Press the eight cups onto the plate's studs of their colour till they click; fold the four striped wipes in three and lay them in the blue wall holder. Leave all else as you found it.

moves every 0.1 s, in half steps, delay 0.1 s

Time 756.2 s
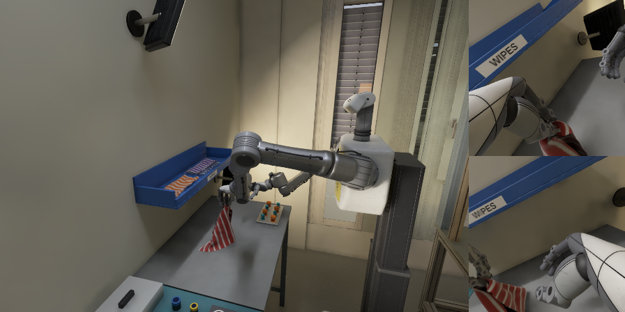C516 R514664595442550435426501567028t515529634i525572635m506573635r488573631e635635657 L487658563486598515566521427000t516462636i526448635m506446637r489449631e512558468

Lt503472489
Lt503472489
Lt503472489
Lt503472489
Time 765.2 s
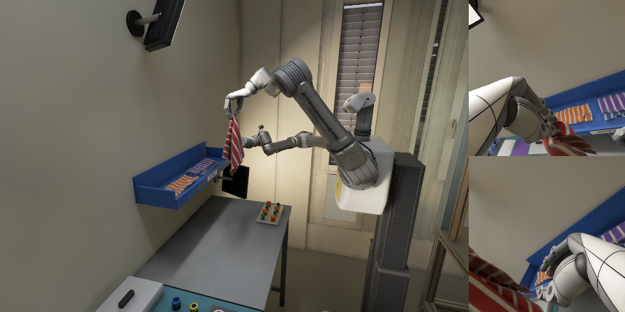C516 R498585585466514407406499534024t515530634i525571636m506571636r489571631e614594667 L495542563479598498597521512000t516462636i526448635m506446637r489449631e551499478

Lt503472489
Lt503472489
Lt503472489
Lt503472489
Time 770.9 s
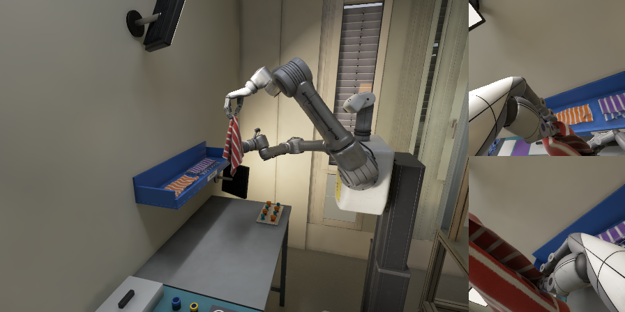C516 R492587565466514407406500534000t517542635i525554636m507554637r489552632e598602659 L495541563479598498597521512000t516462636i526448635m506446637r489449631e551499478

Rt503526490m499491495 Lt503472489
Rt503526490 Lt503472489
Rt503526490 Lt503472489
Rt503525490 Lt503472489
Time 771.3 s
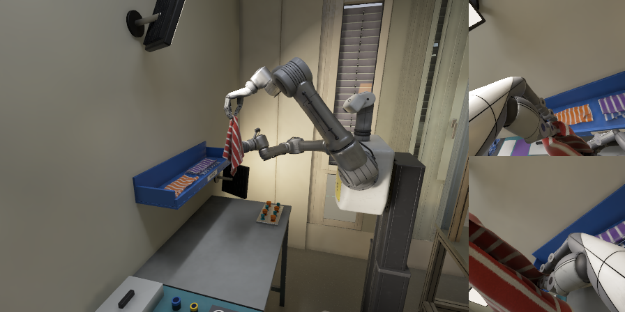C516 R492587565466514407406500534000t517543635i526554636m507553636r489552632e598602659 L495541563479598498597521512000t516462636i526448635m506446637r489449631e551499478

Rt503525490 Lt503472489
Rt503525490 Lt503472489
Rt503525490 Lt503472489
R502498499502500499500t503525490 L503498495502500499500t503472489
R504496507508500499500t503525490 L502500493504502499500t503472489
R506494517516498499500t503525490 L499502490508504497500t503472489
R509490527525496498500t503525490 L498502488513506496500t503472489
R511486534529494499500t503525490 L497504484517506494500t503472489
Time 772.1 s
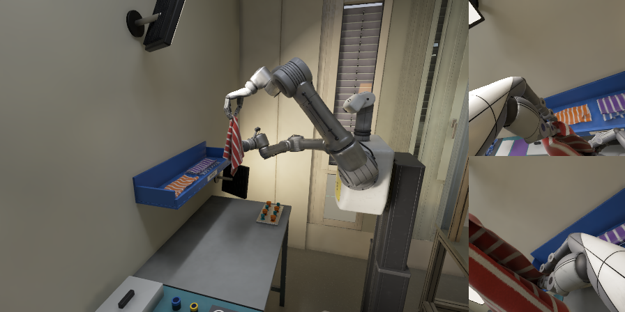C516 R493587568467519408406499533000t517543635i526554636m507553636r489552632e599597661 L495542563480598500597520511000t516462636i526448635m506446637r489449631e550499476

R512484536533494497500t503525490 L497504484518508496500t503472489
R510482537533496497500t503524490i495486494 L497504484518508496500t503472489
R509478535532496496500t503524490 L497502484517506494500t503472489
R511476532532496496500t503524490 L497504486519506494500t503472489
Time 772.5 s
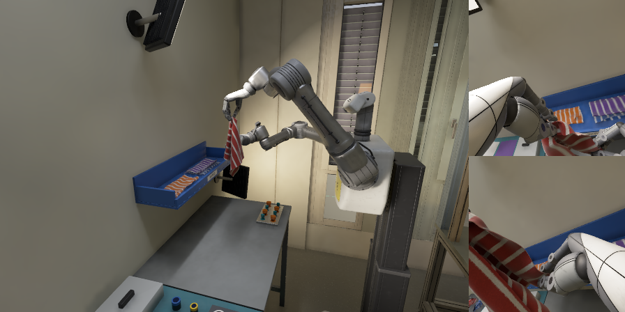C516 R494585575471539413405493529000t517543635i525554636m507553636r489552632e605574665 L494543561483598513598516508000t516462636i526448635m506446637r489449631e547501467

R510472530533496498500t503524490e522364478 L497504486520508496500t503472489
R511470528535496497500t503525490e521366468 L499504484518508496500t503472489
R510468524535494497500t503525490e520366458 L497506484517508494500t503472489
R511468522533494497500t503525490e516368446 L497506484517508494500t503472489
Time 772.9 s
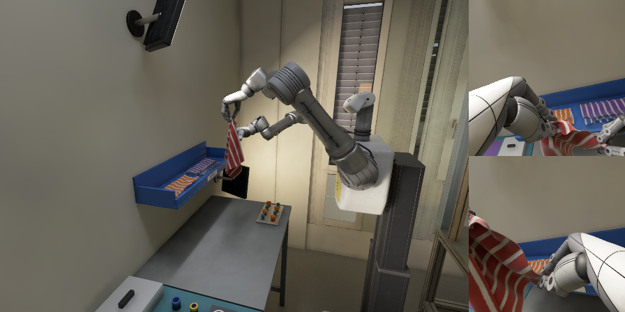C516 R496581583474558423404489524000t517543635i522555636m507553636r489552632e610548661 L494544559487596526599512505000t516462636i526448635m506446637r489449631e544504458

R509464520535496497500t503525490e513368432 L497504486517506494500t503472489
R507462521535498497500t503525490e513376424 L497504486518506496500t503472489
R508460518535496497500t503525490e510396429 L497504486520508496500t503472489
R508460512535496497500t503525490e505434452 L497506484519508494500t503472489
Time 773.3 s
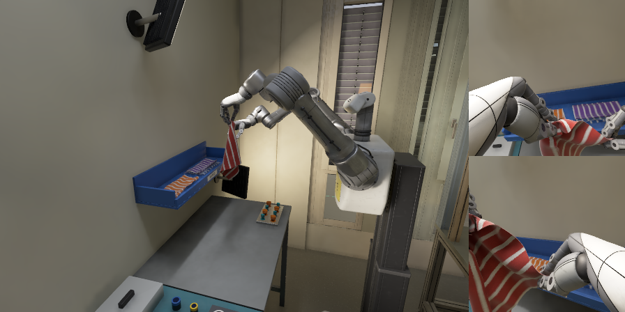C516 R498575589477574437403486518000t517543635i522555636m507552636r489552632e615523650 L493545558492592538600508501000t516462636i526448635m506446637r489449631e542508450

R509462508535496497500t503525490i500484493e500468475 L496506487517508494500t503472489
R509462508534496495500t503525490 L496506489518506496500t503472489
R509458508534494495500t503525490 L497506491518506496500t503472489
R508456504533494497500t503525490i493489495 L498506488517508494500t503472489
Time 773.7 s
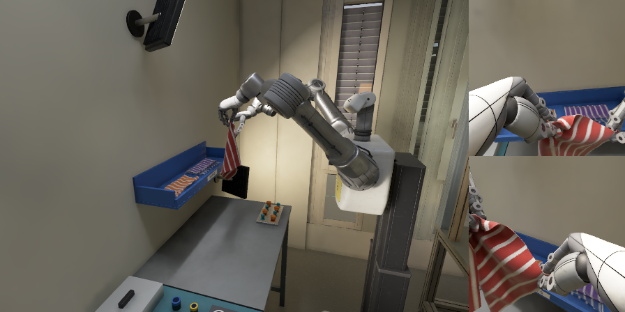C516 R499567593480587455402484512000t517543635i529552635m507552636r489552632e617514644 L492546556498587550600505496000t516462636i526448635m506446637r489449631e539512442

R506454500533494497500t503525490 L497504486517508494500t503472489
R505454496533496497500t503524490 L497506486517508494500t503472490
R504452494533496497500t503524490i496487494 L497506486518508496500t503472490e494524470
R504456494530496496500t503524490i496486494 L497506486518506496500t503472489
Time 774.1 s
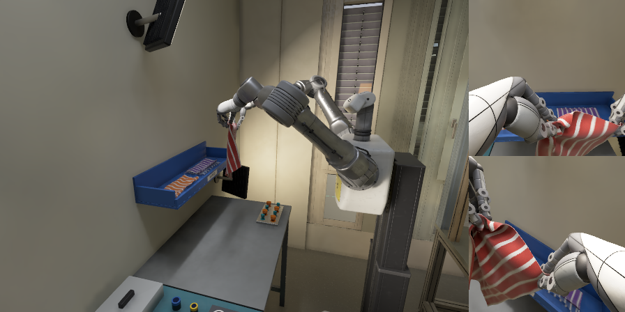C516 R500559595484595475401484504000t517543635i525553635m507552636r489552632e617509639 L491547554504580560600502491000t516462636i526448635m506446637r489449631e538518434

R504460492528496497500t503524490 L498504488515506495500t503472490
R504466492525496498500t503524490e489476466 L499504492513506496500t503472490
R503474495518498498500t503524490 L501502496509504497500t503472490
R503482497511498501500t503524490 L501500496506502498500t503472489
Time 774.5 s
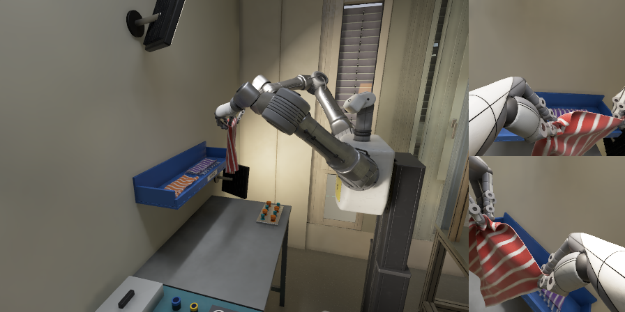C516 R501551595486599494401486498000t517543635i524554636m507552636r489552632e616504633 L490549552509573568599500487000t516462636i526448635m506446637r489449631e537522429

R504490499t503524490 Lt503472489
R504496501502500499500t503524490 L503500501502500499500t503472489
Rt503524490 Lt503472489
Rt503524490 Lt503472489
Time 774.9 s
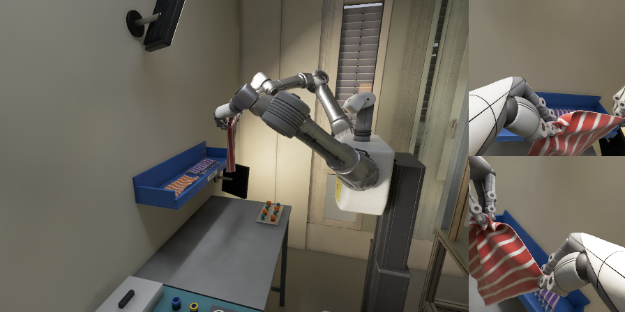C516 R501549594486599499401486497000t517543635i524554636m507552636r489552632e616502631 L490549552510571570599499486000t516462636i526448635m506446637r489449631e537523427

Rt503524490 L504498499t503472489
Rt503524490 Lt503472489
Rt503524490 Lt503472489
Rt503524490 Lt503472489
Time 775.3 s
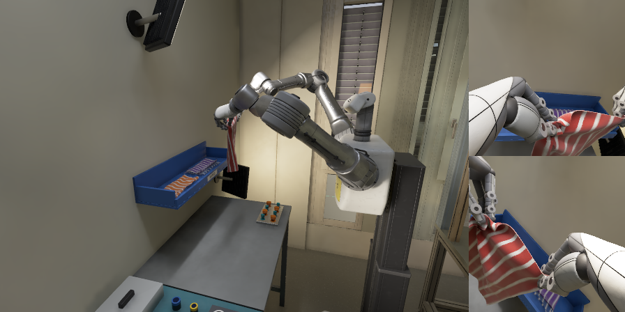C516 R501549594487599499401487497000t517543635i524554636m507552636r489552632e616502631 L490549552510571570599499486000t516462636i526448635m506446637r489449631e537523427

Rt503524490 Lt503472489
Rt503524490 Lt503472489
Rt503524490 Lt503472489
Rt503524490 Lt503472489
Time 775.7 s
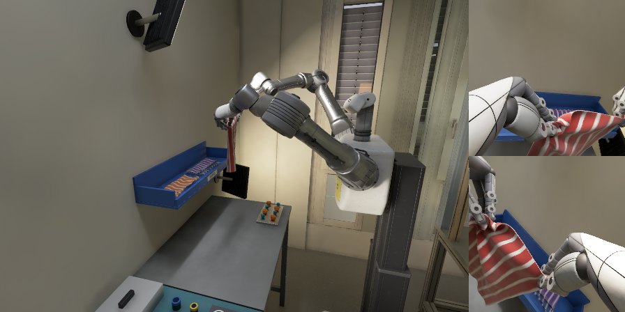C516 R501549594487599499401487497000t517543635i524554636m507552636r489552632e616502631 L490549552510571570599499486000t516462636i526448635m506446637r489449631e537523427

Rt503524490 Lt503472489
Rt503524490 Lt503472489
Rt503524490 Lt503472489
Rt503524490 Lt503472489
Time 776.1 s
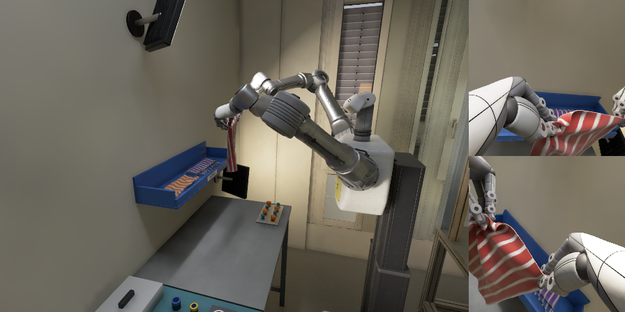C516 R501549594487599499401487497000t517543635i524554636m507552636r489552632e616502631 L490549552510571570599499486000t516462636i526448635m506446637r489449631e537523427

Rt503524490 Lt503472489
Rt503524490 Lt503472489
Rt503524490 Lt503472489
Rt503524490 Lt503472489
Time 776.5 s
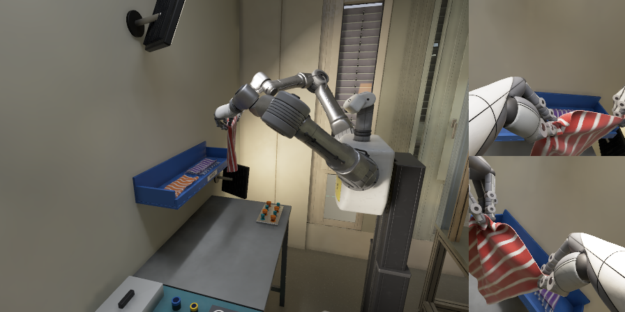C516 R501549594487599499401487497000t517543635i524554636m507552636r489552632e616502631 L490549552510571570599499486000t516462636i526448635m506446637r489449631e537523427

Rt503524490 Lt503472489
Rt503524490 Lt503472489
Rt503524490 Lt503472489
Rt503524490 Lt503472489
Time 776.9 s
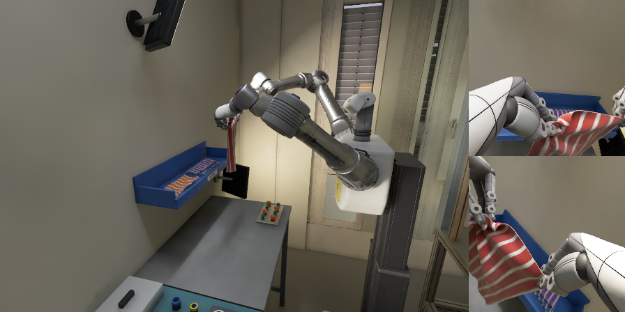C516 R501549594487599499401487497000t517543635i524554636m507552636r489552632e616502631 L490549552510571570599499486000t516462636i526448635m506446637r489449631e537523427

Rt503524490 Lt503472489
Rt503524490 Lt503472489
Rt503524490 Lt503472489
Rt503524490 Lt503472489
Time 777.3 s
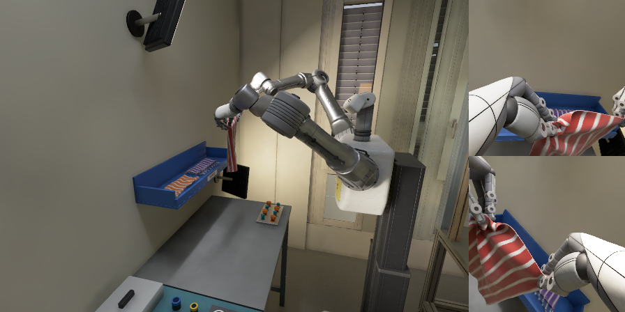C516 R501549594487599499401487497000t517543635i524554636m507552636r489552632e616502631 L490549552510571570599499486000t516462636i526448635m506446637r489449631e537523427

Rt503524490 Lt503472489
Rt503524490 Lt503472489
Rt503524490 Lt503472489
Rt503524490 Lt503472489
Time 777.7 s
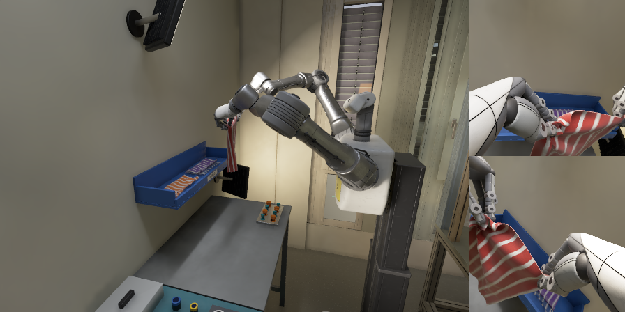C516 R501549594487599499401487497000t517543635i524554636m507552636r489552632e616502631 L490549552510571570599499486000t516462636i526448635m506446637r489449631e537523427

Rt503524490 Lt503472489
Rt503524490 Lt503472489
Rt503524490 Lt503472489
Rt503524490 Lt503472489
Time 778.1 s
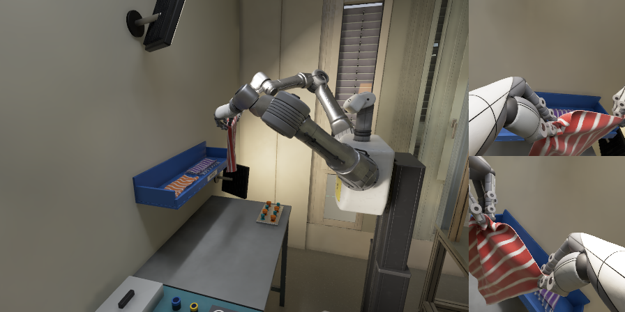C516 R501549594487599499401487497000t517543635i524554636m507552636r489552632e616502631 L490549552510571570599499486000t516462636i526448635m506446637r489449631e537523427

Rt503524490 Lt503472489
R504498499500496500500t503524490 L504500499t503472489
R504498499500490500500t503524490 L506504498501502502500t503472489
R504496499500484500500t503524490 L508510499503504501500t503472489
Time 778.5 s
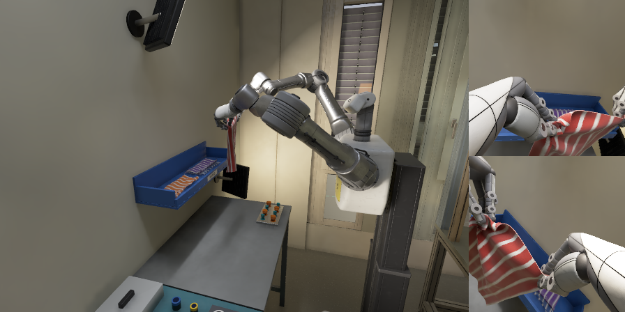C516 R501549594487599499401487496000t517543635i524554636m507552636r489552632e616503631 L490549552510571570599499486000t516462636i526448635m506446637r489449631e537523427

R503496497501476497500t503524490 L511514501504504499500t503472489
R503494497501472496500t503524490 L511516503505504496500t503472489
R503494497502470493500t503524490 L511516501506504498500t503472489
R503494497502470493500t503524490 L511514501506506498500t503472489
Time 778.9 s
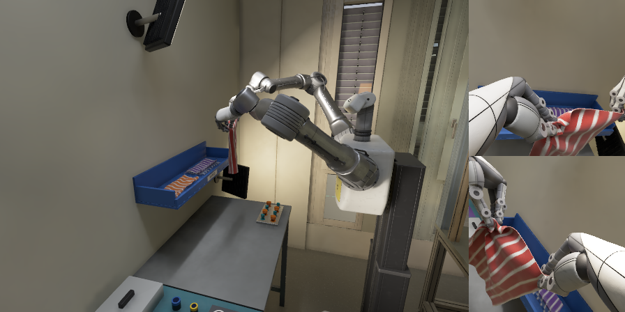C516 R501548594489599498403488481000t517543635i524554636m507552636r489552632e614506634 L492552552512569571599499484000t516462636i526448635m506446637r489449631e536525426

R504494494502470493500t503524490 L513514500506506498500t503472489
R504494494500470494500t503524490e472518503 L513512502506506498500t503472489
R503494495503470495500t503524490 L511512503506504498500t503472489
R503494495503470495500t503525490 L512512504506504498500t503472489
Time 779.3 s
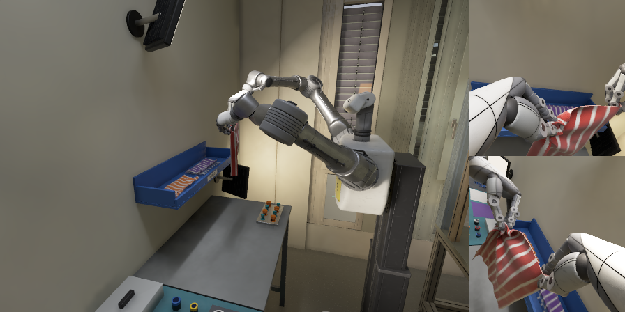C516 R501547593494600497409493460000t517543635i524554636m507552636r489552632e609510636 L494555553516566574598499480000t516462636i526448635m506446637r489449631e535528424

R503494497503470495500t503525490 L510512505504506499500t503472489
R503494497503470495500t503524490 L510512505504506499500t503472489
R503494497503470495500t503524490 L510510505506506498500t503472489
R503494495504470494500t503525490 L510508505506504498500t503472489
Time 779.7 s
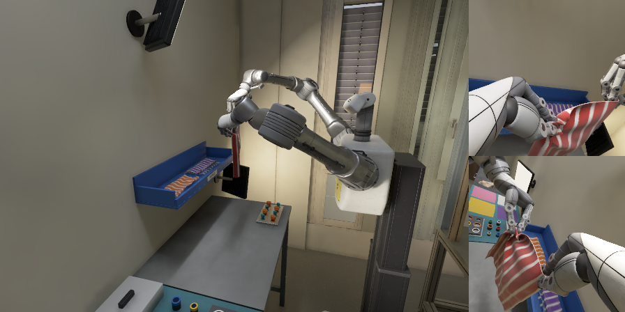C516 R501546592498600499419497441000t517543635i524554636m507553636r489552632e604514636 L495558554519563575597498477000t516462636i526448635m506446637r489449631e534531423

R503494495504470494500t503525490 L510508505506504498500t503472489
R503496495505470496500t503524490e463510483 L510510505506504498500t503472489
R503494495505472496500t503524490 L508510504506506498500t503472489
R503494495505472496500t503524490 L508510504506506498500t503472489
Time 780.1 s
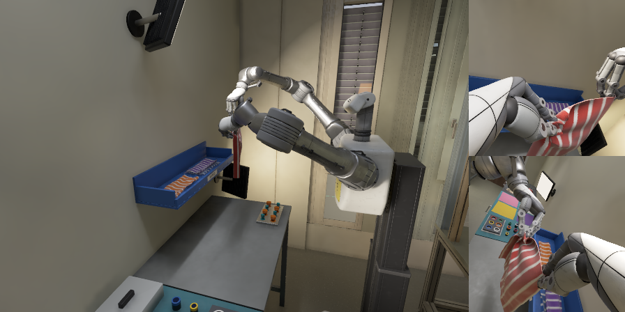C516 R501546592501600502434502425000t517543635i524554636m507553636r489552632e597516635 L497560555522560577596498474000t516462636i526448635m506446637r489449631e533534423

R503494495505470496500t503525490 L508508504506506498500t503472489
R503496495505470496500t503525490 L508508506506504498500t503472489
R501496496507470496500t503524490 L508508506504504499500t503472489
R501494496509470495500t503524490 L508508506504506499500t503472489
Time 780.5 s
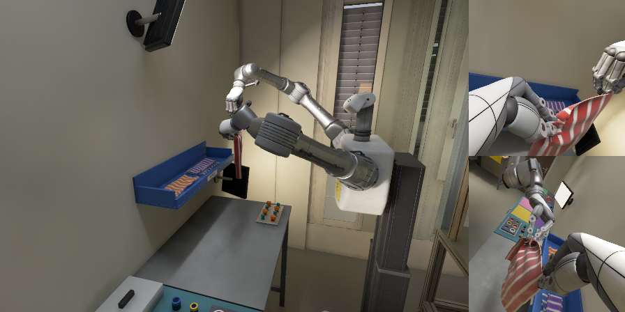C516 R501545591502600506451506413000t517543635i524554636m507553636r489552632e591518631 L498562556526557578595498470000t516462636i526448635m506446637r489449631e531536422

R503494495511470494500t503524490 L508508504506506498500t503472489
R502496493511472494500t503524490e460502456 L506508504506504498500t503472489e493508504
R502496493511472496500t503524490 L506506506506504498500t503472489e492508507
R503494495512470498500t503524490 L507506508506506498500t503472489
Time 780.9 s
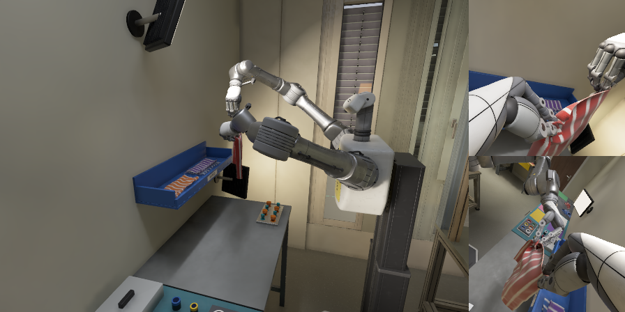C516 R501544590504599513471514405000t517543635i524554636m507553636r489552632e583519625 L499564558529554579594498467000t516462636i526448635m506446637r489449631e530539422

R503494497512470498500t503524490 L507508508506506498500t503472489
R501496496512470498500t503524490 L505506509506504498500t503472489
R501496496512470498500t503525490 L504506507504504499500t503472489
R503496495512470498500t503525490 L504506507504504499500t503472489
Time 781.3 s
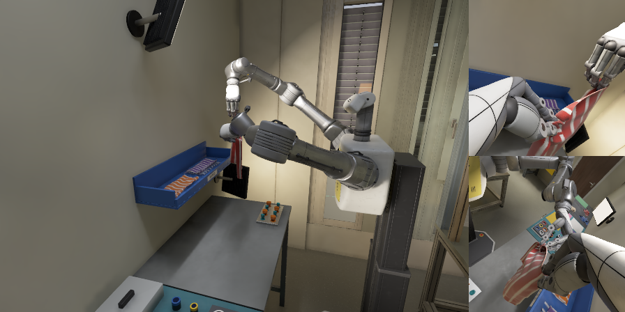C516 R500543590501598522492522403000t517543635i524554636m507553636r489552632e578519617 L500565559533550580593498463000t516462636i526448635m506446637r489449631e528541423

R503496497513470500500t503524490 L504504507506506498500t503472489
R503494497513470502500t503524490 L504506507506506498500t503472489
R503494497511472503500t503524490 L505506509506504498500t503472489
R503496497511472503500t503525490e482498460 L505506509506504498500t503472489
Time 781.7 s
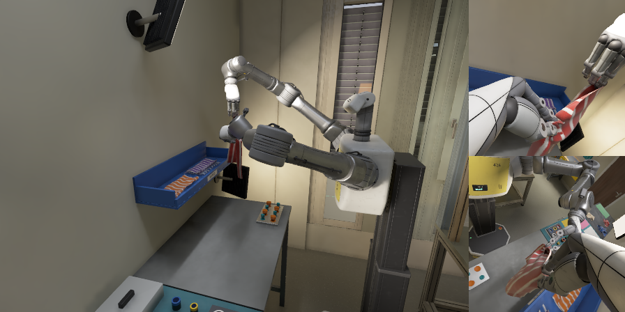C516 R499542589495595529513530405000t517543635i524554636m507553636r489552632e574520611 L500566561537547580591498459000t516462636i526448635m506446637r489449631e527544423

R502496499511470503500t503525490 L503506509506504498500t503472489
R501496497509470501500t503524490 L503506509504506499500t503472489
R501494497507470502500t503524490 L503506509504506499500t503472489
R502496499508470504500t503524490e492492469 L503506509506504498500t503472489
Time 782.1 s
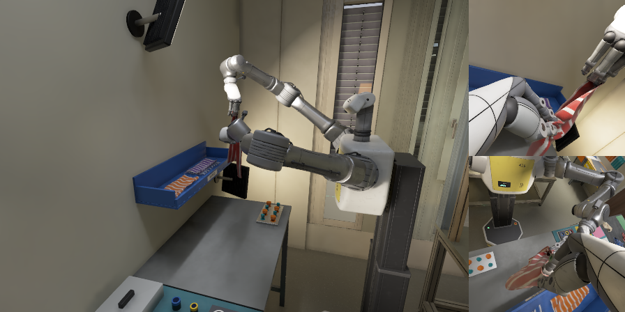C516 R498541589487593534532537412000t517543635i524554636m507553636r489552632e572519605 L500568562540544581590498456000t516462636i526448635m506446637r489449631e525547424

R503496501508470504500t503524490e499484466 L503506509506504498500t503472489
R504494499508470504500t503524490e497486467 L505504509506504498500t503472489
R504494499508470504500t503524490e497494472 L503504509506504498500t503472489
R503496501506472504500t503524490 L503504509506504498500t503472489
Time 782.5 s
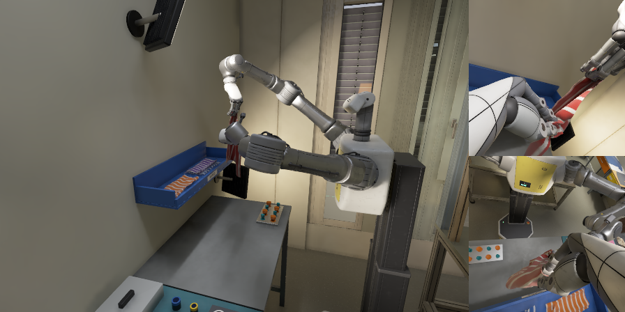C516 R497541589477591535549542423000t517543635i524554636m507553636r489552632e572516600 L500569564543540581588499453000t516462636i526448635m506446637r489449631e524550425

R501496502506470504500t503524490e496498482 L502506512504506499500t503472489
R501496502506470504500t503524490 L502504512504506499500t503472489
R503496501506470504500t503524490 L502504512506504498500t503472489
R503496503504472505500t503524490 L502504512506504498500t503472489
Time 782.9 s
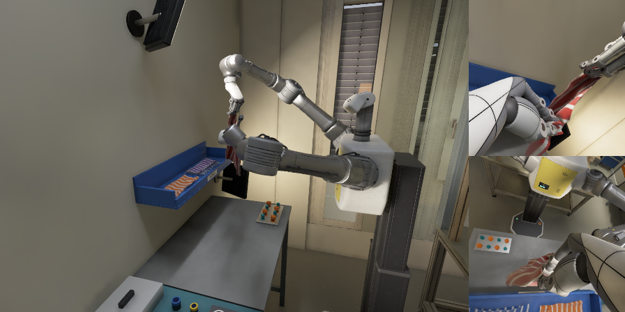C516 R496540588467589533563546437000t517543635i524554636m507553636r489552632e573514598 L500570566547537580587499450000t516462636i526448635m506446637r489449631e522552427

R501496502504470505500t503524490 L502504512506504498500t503472489
R501496502504472505500t503524490 L502502512504504499500t503472489
R501496502504474505500t503524490 L503504509504504499500t503472489
R503496501504478505500t503524490e499500498 L503500509504504499500t503472489
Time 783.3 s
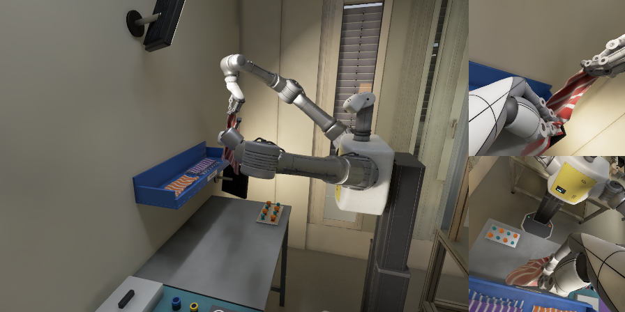C516 R495539588458586527572550453000t517543635i524554636m507553636r489552632e574514600 L499571568550533580585500448000t516462636i526448635m506445637r489449631e521555429

R505496503501484504500t503524490 L503502508t503472489
R505496503501490504500t503524490 L504500505502502499500t503472489
R505498503501496502500t503524490 Lt503472489
Rt503524490 Lt503472489
